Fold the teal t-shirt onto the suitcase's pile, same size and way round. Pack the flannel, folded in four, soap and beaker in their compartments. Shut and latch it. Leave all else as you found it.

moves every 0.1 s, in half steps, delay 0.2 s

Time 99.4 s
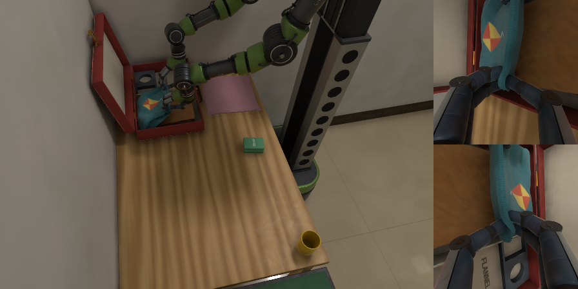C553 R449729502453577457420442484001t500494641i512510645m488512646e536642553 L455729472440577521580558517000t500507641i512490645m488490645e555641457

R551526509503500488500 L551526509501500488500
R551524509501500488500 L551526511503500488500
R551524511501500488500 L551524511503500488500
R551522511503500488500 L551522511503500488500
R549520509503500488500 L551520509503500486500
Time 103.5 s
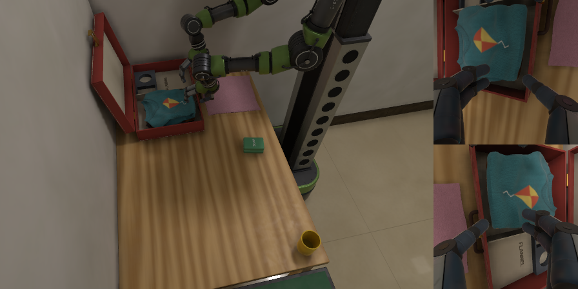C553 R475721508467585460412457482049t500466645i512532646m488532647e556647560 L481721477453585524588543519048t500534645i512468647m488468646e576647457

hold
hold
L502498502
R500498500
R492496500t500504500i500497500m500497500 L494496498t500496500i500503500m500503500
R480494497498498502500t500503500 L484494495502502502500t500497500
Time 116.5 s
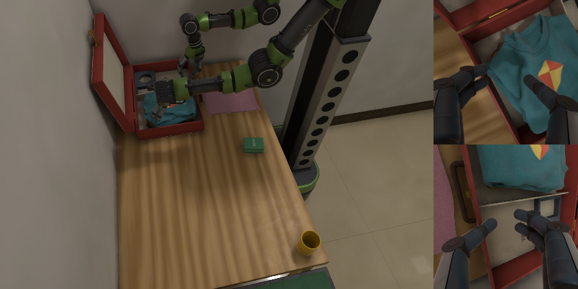C553 R471732529461589475412456483026t500478646i512521647m488521647e560671563 L446727466467593516529493596055t500537646i512465647m488465647e544659451

R566508538512508499500t500497500i500503500m500502500 L521504517522464469500t500503500i500496500m500496500
R564510538512508499500t500498500i500502500 L521504519524464469500t500506500i500494500m500494500
R564512538512508499500t500498500i500502500m500502500 L521502521524466469500t500504500i500496500
R560514537512508499500 L521504521522468469500t500506500i500494500m500494500
R556514535510508499500t500499500i500502500m500502500 L519504519520472471500i500496500m500496500
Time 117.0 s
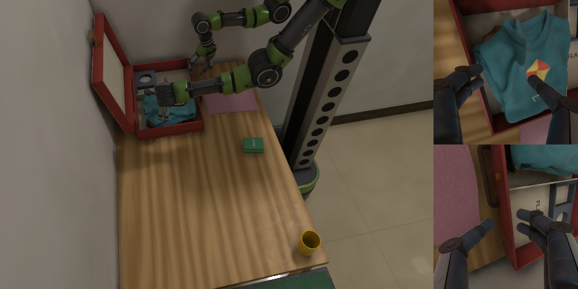C553 R483734537460590484410458485033t500474646i512524647m488524647e572671566 L450728470482595524502476597070t500544646i512457647m488457647e543659450

R548512529508506500500i500501500 L515502515517476475500t500504500i500496500m500496500
R535510524506506500500 L513502513513482481500
R523506515 L509500510509488489500i500498500
hold
L504500502
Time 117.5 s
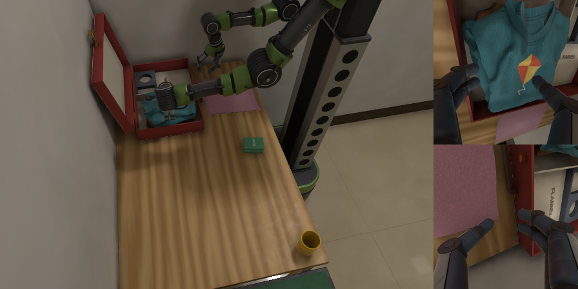C553 R491736542460591491410459486035t500473646i512526647m488526647e580670569 L453729473493594532483467593079t500549646i512453647m488453647e543659450

hold
hold
hold
L498500506496500498500t500504500i500496500m500496500
L493502512492500498500
L489508517486500497500t500510500i500490500m500490500
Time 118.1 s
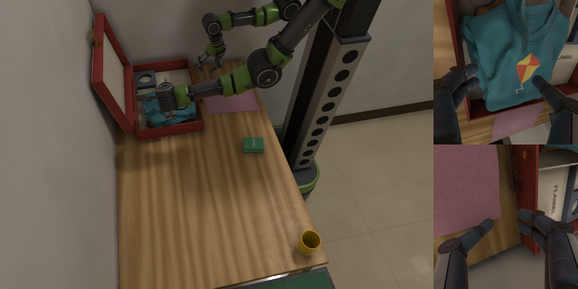C553 R492736543460591491410459487035t500473646i512526647m488526647e581670569 L453729473493594533481466592081t500550646i512452647m488452647e543659450

L487514519484500497500t500504500i500496500m500496500
L487516517486500497500t500510500i500490500m500490500
L487518517488500499500t500504500i500496500m500495500
L489518515492500498500t500511500i500489500m500489500
L489518515492500498500t500504500i500495500m500496500
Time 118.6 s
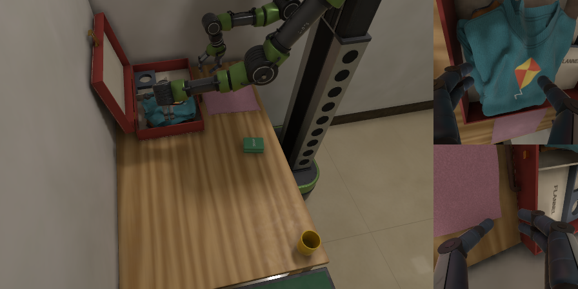C553 R492736543460591491410459487035t500473646i512526647m488526647e581670569 L450732476495597525480475595103t500561646i512441647m488441647e539657452

L491520513t500509500i500491500m500491500
L497524510
L500526508
L500526504
L502524502
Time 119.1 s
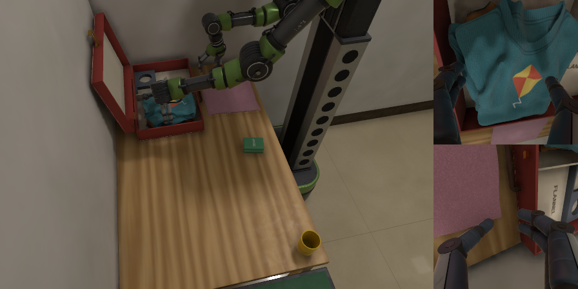C553 R492736543460591491410459487035t500473646i512526647m488526647e581670569 L449736478496598522480478596123t500570646i512431647m488431647e536655453

L502522502
L500514506502500502500
L500506508504500502500
L501498510508500504500
L501492512510500503500
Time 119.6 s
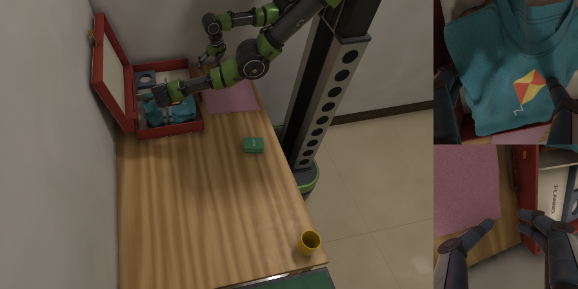C553 R492736543460591491410459487035t500473646i512526647m488526647e581670569 L448740479496597522480478595124t500571646i512430647m488430647e533653454

L501488512514500503500
L499486514518500503500m500501500
L499486514518500503500
L499486514520500505500i500502501
L499486514518500505500i500503501
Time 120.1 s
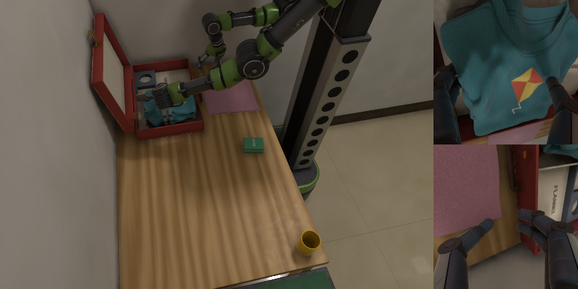C553 R492736543460591491410459487035t500473646i512526647m488526647e581670569 L448739481494595531481469593125t500571646i512429646m488430647e532652453

L499488514516500503500
L499492514512500503500
L501494514510500501500i500503500
L501496512
Li500505501
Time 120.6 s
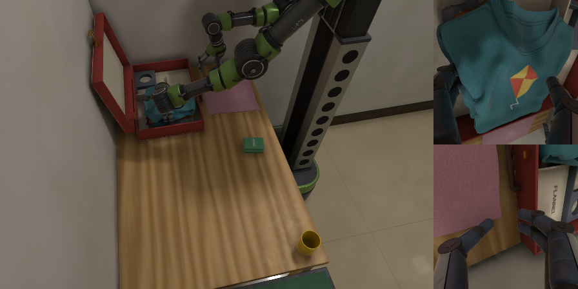C553 R492736543460591491410459487035t500473646i512526647m488526647e581670569 L447737484492592539482460590125t500571646i512429646m488429646e531651452

hold
Li500507502m500504501
Lm500505501
Li500508503m500506502
Lm500506502
Li500509503m500507502
L504498504i500509503
L504496502i500510503m500507502
L504494502504500502500
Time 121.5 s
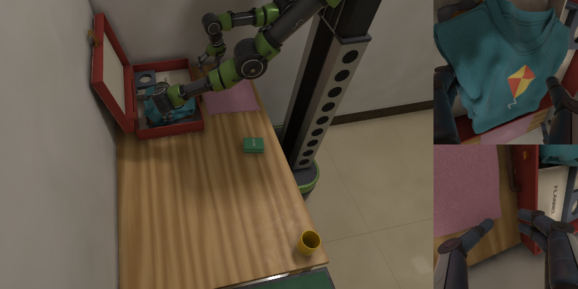C553 R492736543460591491410459487035t500473646i512526647m488526647e581670569 L447736485492591540482459589126t500571646i512428645m488428646e531651452

L504492504506500502500i500508503m500506503
L502492506508500502500
L501494510508500502500i500505502m500505502
L501494512508500502500
L501496516508500502500i500504501
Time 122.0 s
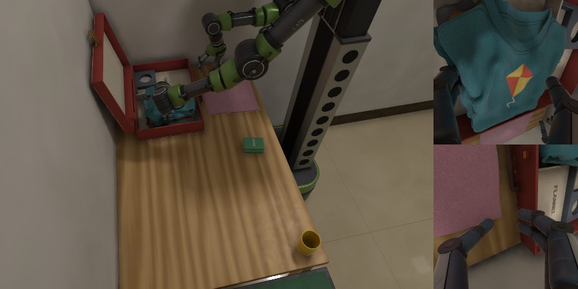C553 R492736543460591491410459487035t500473646i512526647m488526647e581670569 L447735485491590542482457588122t500571646i512432648m488431647e531652452

L501496518508502502500m500504501
L501498518510502501500i500503501
L501498514i500501500m500502500
L503498512508500502500m500501500
L503498510i500499500m500501500
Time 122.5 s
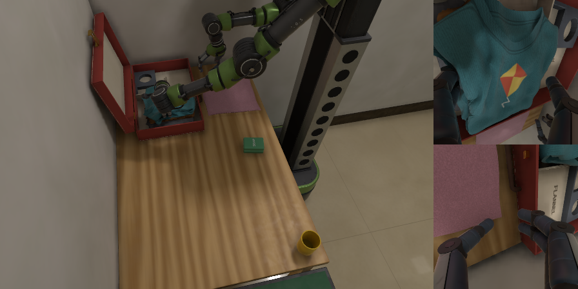C553 R492736543460591491410459487035t500473646i512526647m488526647e581670569 L446735488491588546483453587121t500571646i512434648m488433648e530650452

L503498510m500499500
Lm500499500
L504500506i500501500m500498500
Li500501500
Lm500499500
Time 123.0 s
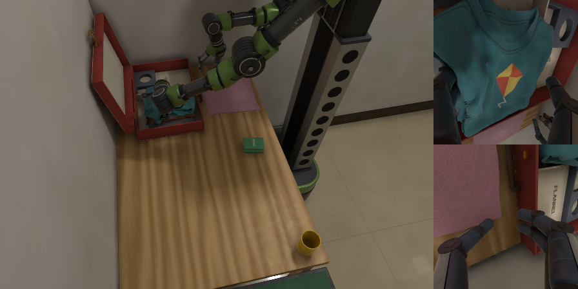C553 R492736543460591491410459487035t500473646i512526647m488526647e581670569 L446734489490587548483451585123t500571646i512431647m488432647e529650452

hold
Li500501500
hold
L506502500i500501500m500499499
L506504498i500500501
L506504496i500500501
L506504494
L507504490i500499500
L507504488m500498500
L509504483i500497499
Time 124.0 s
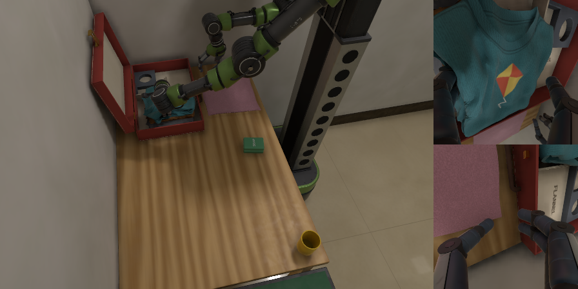C553 R492736543460591491410459487035t500473646i512526647m488526647e581670569 L446734489490587548483451586122t500571646i512432648m488431647e529649452

L509504483i500496498
L509502481i500494498m500495499
L509502481i500493497m500494498
L509502481i500493497m500493498
L509504483i500493497m500492497
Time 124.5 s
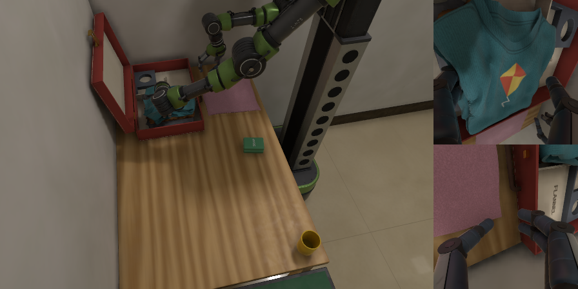C553 R492736543460591491410459487035t500473646i512526647m488526647e581670569 L447734486490587548483451585120t500571646i512433648m488434648e529650451

L507504486
L507502490i500495498m500492497
L506500494i500499500
Li500502501m500501500
Li500503502m500504501
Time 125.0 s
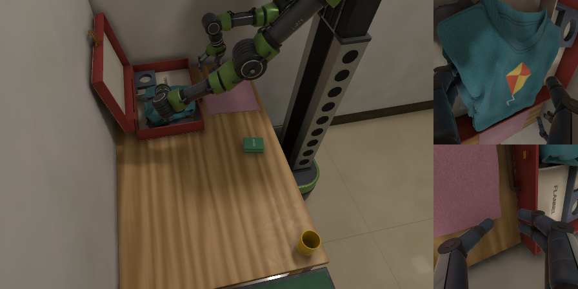C553 R492736543460591491410459487035t500473646i512526647m488526647e581670569 L447735483490587548483451585126t500571646i512426645m488426645e530650450

Li500503502
Li500502501m500503501
hold
hold
R492494492498504500500t500498500i500501500m500501500 L502496500t500499500i500502501
R477488485494512498500t500497500i500503500m500503500 L502494498496500500500i500501501m500502501
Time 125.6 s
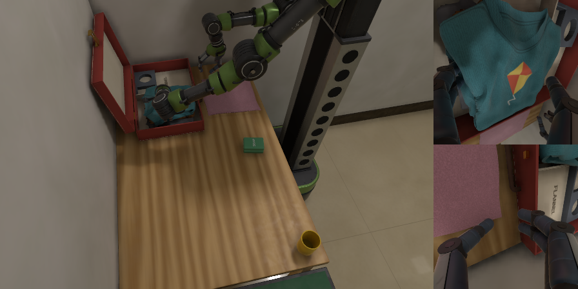C553 R492736543460591491410459487035t500473646i512526647m488526647e581670569 L448735483490587549483450585125t500571646i512429646m488430646e530650450

R459480476488520499500t500497500 L504488496494500498500t500496501i500504501m500505501
R444474469484528497500t500497500i500503500m500503500 L504478496490500499500t500498500i500503500
R430472460482536495500t500496500i500504500m500504500 L504458494486500497500t500496500i500504500m500504500
R423472456480540493500 L504442494482502497500t500497499i500503499m500504499
R423478456480540493500t500496500i500504500m500504500 L510446493478508499500t500497499i500503499m500504499
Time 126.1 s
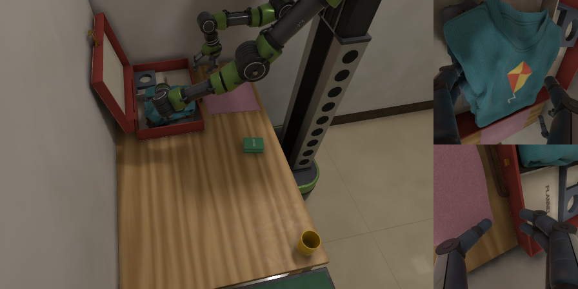C553 R484733538460591490408460501043t500469646i512529647m488529647e573671567 L448732482491589545482454587117t500568646i512433647m488435647e534653451

R430486462480538493500 L518462495476516505500t500496500i500504500m500504500
R440492467482534493500t500497500i500504500m500504500 L534486498474524509500t500495500i500505500m500504500
R448494473484532493500t500497500 L550504501473532514500t500495500i500505500m500506500
R453496477486528493500t500497500i500504500m500503500 L562514502473538516500t500496500i500505500
R455496477486528493500t500497500m500503500 L566516502473542518500t500496500i500505500m500506500
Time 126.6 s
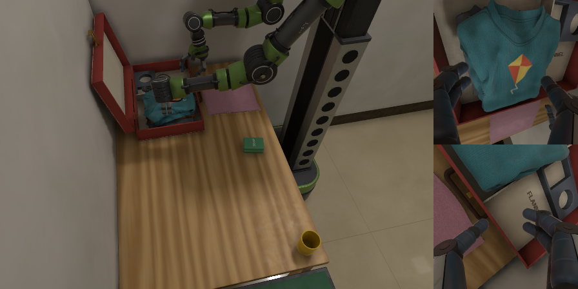C553 R471731531462592488410467529052t500465646i512534647m488534647e560671563 L451726481492595531493468595103t500561646i512440647m488441646e541658453

R457498476485528491500t500497500i500503500m500503500 L566514500475542517500t500495500i500505500
R457500476485528491500t500497500i500503500m500504500 L564512498475542515500i500505500m500505500
R455500479485528491500t500497500i500503500 L560508499475542515500t500495500i500505500
R455502479485528491500t500496500i500504500m500504500 L558506501475544515500t500495500i500505500m500506500
R455502479487530489500 L558504505477544515500t500495500i500505500
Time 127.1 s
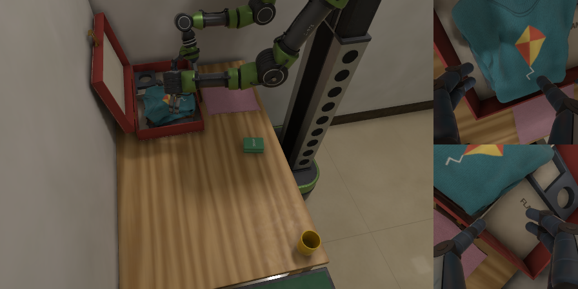C553 R462731527465593487416475548061t500460646i512538647m488539647e551670561 L463729481487598517522486597090t500555646i512447647m488448646e552664456

R455504479487530489500t500497500i500504500m500503500 L559504509477544513500t500495500i500505500m500506500
R457504478485530487500 L557504513477544513500t500495500i500505500
R457504478485530487500t500497500i500503500m500503500 L555502513477546513500t500495500i500505500m500506500
R457500478485530487500 L555504515477546513500t500495500i500505500
R457500478485530487500t500496500i500503500m500504500 L555504517477546513500t500495500i500505500m500505500
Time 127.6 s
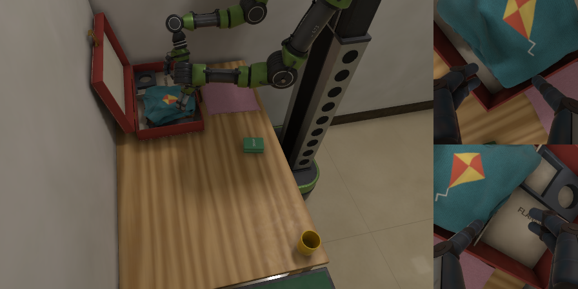C553 R454732523470594485424485564068t500457646i512542647m488542647e543668560 L473730482482598507547502588077t500548646i512453647m488454646e560667458

R457498480485530485500 L553504521477546513500t500495500i500505500m500504500
R457498480485530485500t500497500i500504500m500504500 L553506523479546513500t500495500i500505500m500505500
R457498480485532483500 L552506525479546511500t500495500i500505500m500505500
R457500480485532483500t500497500i500504500m500503500 L552508525479544511500t500495500i500505500m500505500
R457500480485532481500 L552510527476544509500t500495500i500505500m500505500
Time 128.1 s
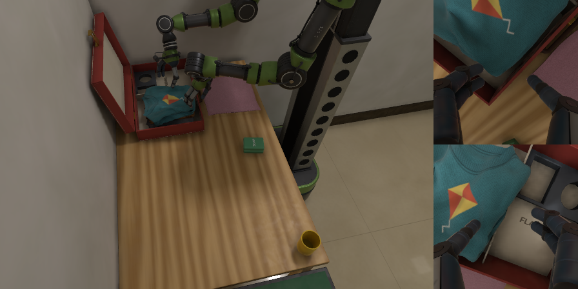C553 R445732518476595481439501580077t500452646i512547647m488547647e531664558 L483731486473596499572521566062t500540646i512461647m488462646e571669460

R459500480485532481500t500496500i500503500m500504500 L552512527476546509500t500495500i500505500m500505500
R459498480485532481500 L552514525476546509500t500495500i500505500m500505500
R461498480483532479500t500497500i500503500m500504500 L549514523478546509500t500495500i500505500m500505500
R461496482485530479500 L549516519478544507500t500495500i500505500m500505500
R465494484485528481500t500498500i500503500 L543514518480540507500t500495500i500505500m500505500
